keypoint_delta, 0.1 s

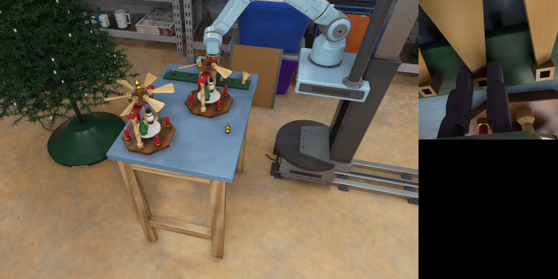R 5 787 1242, -1 100 -5, 97 0 -25, 14. Base. Camera 1580, -1 71 71, 100 2 0

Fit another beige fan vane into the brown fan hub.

R501497500513499496486499503 B500500500
